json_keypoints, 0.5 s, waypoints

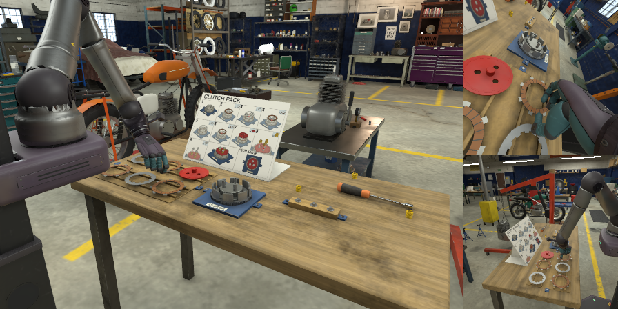R 392 60 48, 0 1 -100, -9 -100 -1, 14, tips 17 26 107, 18 67 108, 6 43 75, -10 40 66, -22 39 60. Base. Camera -245 -780 489, 73 59 -34, 63 -78 0
{"arm": {"points": [391.8, 59.0, 168.1, 393.7, 76.7, 48.2, 390.7, 42.8, 48.0], "thumb": [17.3, 26.0, 106.9], "index": [17.6, 66.7, 107.9], "middle": [6.3, 43.3, 74.8], "ring": [-10.0, 39.8, 65.9], "little": [-21.7, 39.1, 59.7]}, "base": [0.0, 0.0, 0.000]}

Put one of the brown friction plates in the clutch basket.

{"arm": {"points": [393.7, 59.2, 123.1, 394.9, 75.3, 3.0, 392.0, 42.6, 3.1], "thumb": [17.1, 27.4, 105.3], "index": [17.6, 67.0, 107.2], "ring": [-10.0, 40.4, 66.2], "little": [-21.5, 39.1, 59.7]}, "base": [0.1, -0.2, 0.000]}
